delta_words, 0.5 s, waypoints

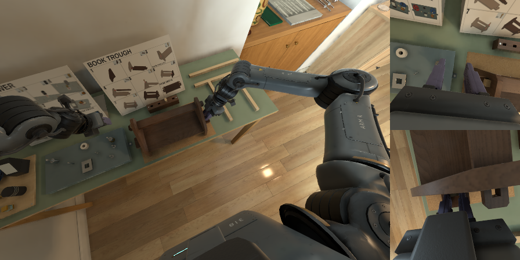R 55 628 318, -40 90 -16, -37 0 93, 18. L -396 509 225, -16 91 39, 93 0 37, 40. Base. Camera 703, 0 93 36, 100 0 0

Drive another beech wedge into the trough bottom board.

R right 5 up 3 away 2 tipaway 0 open 16 L right 0 tipaway 0 B500500500
